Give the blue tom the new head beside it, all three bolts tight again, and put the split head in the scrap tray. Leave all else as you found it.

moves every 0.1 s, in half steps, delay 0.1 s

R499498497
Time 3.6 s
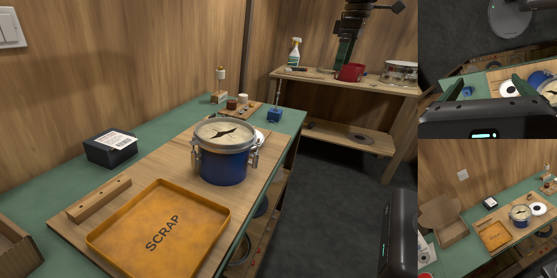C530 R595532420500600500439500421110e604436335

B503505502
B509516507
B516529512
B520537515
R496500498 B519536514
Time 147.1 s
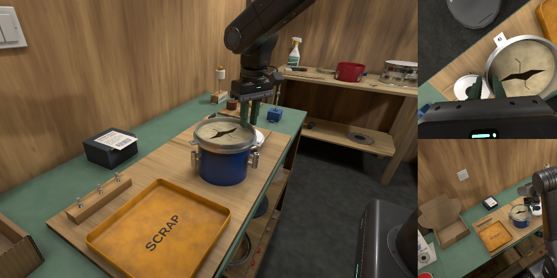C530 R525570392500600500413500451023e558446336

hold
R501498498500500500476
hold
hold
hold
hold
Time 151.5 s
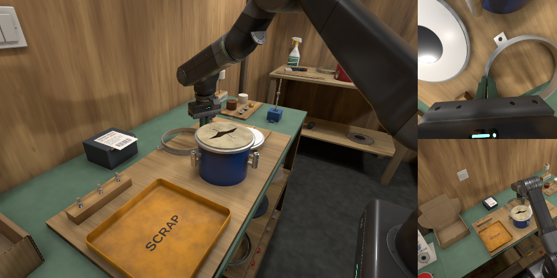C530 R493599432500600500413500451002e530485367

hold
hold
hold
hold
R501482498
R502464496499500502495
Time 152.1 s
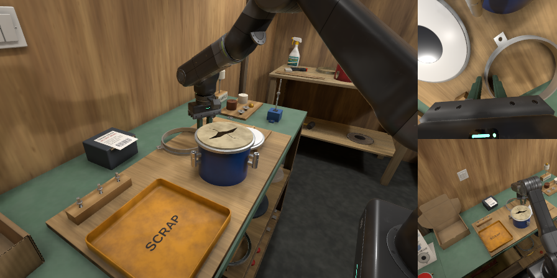C530 R493598432500600500413500451024e531484367

R507446494489500504500
R516434489476500505500
R531420485464500508500
R549408478455500513500
R570410469451502522500
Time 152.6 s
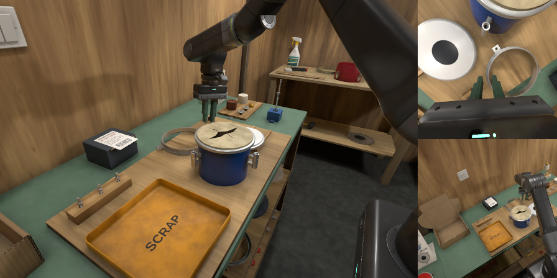C530 R498581429495598480413485453019e537479368

R584424462452504529500
R592442453457506534500
R594458445459508539500
R591474435463512545500
R587488429470516550500
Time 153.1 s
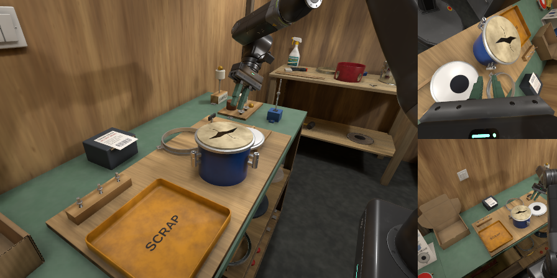C530 R524565416460572443425439475019e563468374

R575502422476522555500
R563512416482526557500
R542520418488532558500
R521526426495536557500
R498526438503540554500
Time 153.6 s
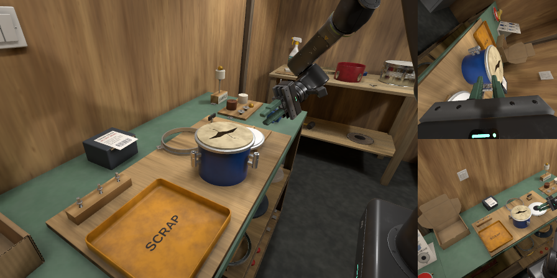C530 R538569395417530452466406500019e584468379

R483522453507542549500
R477516468507538538500
R477512482508530527500
R487506490505516513500
hold
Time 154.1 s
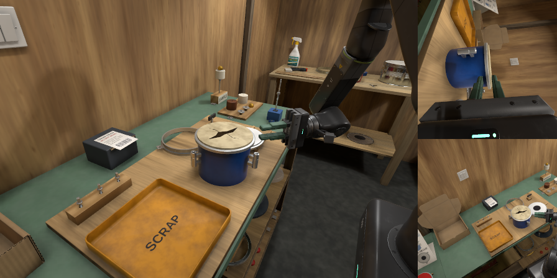C530 R533573388402503481497400499019e589477387

hold
R501500498500500500500
R498500499
R486500496
R475500492
R473500493
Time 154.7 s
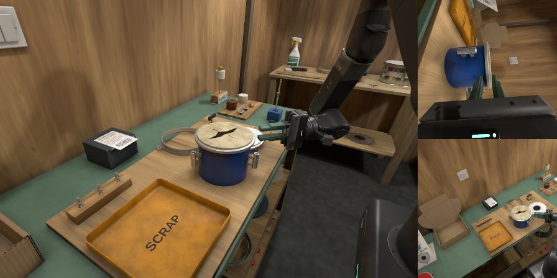C530 R531573387402503481497400500019e586477387

R475500493
hold
R497498497
R501498498500500500481
R499498497
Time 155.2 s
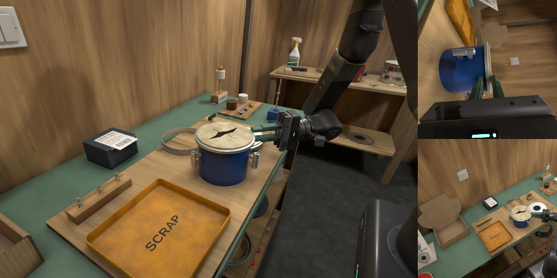C530 R526573387402503481497400500019e584477387

hold
hold
hold
hold
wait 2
R501484498
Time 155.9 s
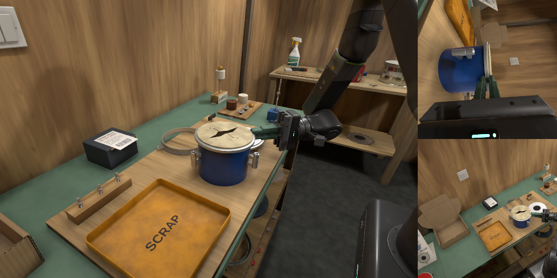C530 R526573386402503481497400500007e584477387

R500464496
R494444489
R485432478501500498500
R469424456502498494500
R452424434503498493500
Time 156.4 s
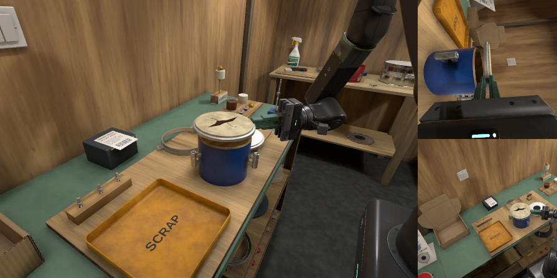C530 R524560383402505481495400499007e582462373

R437438418503498493500
R430456409502498490500
R427476403501498487500
R426492400504498486500
R426510400504498486500
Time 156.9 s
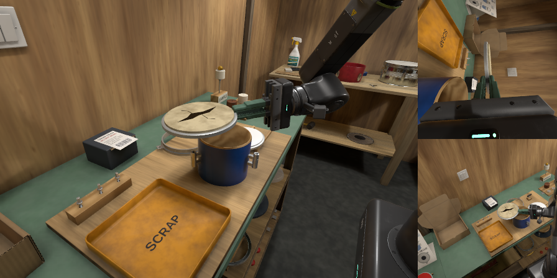C530 R507548362403514480486401497007e574448351

R427528403505498485500
R430552409503496482500
R439570419503496482500
R453590438503498482500
R469602456503498482500
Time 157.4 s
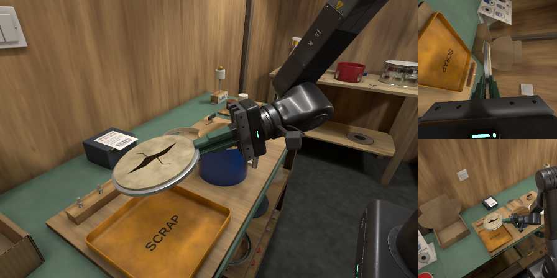C530 R486560335407531479470405493007e552450342

R483590475505498485500
R494568489502498490500
R501548494
R502536496501500498500
R501532498
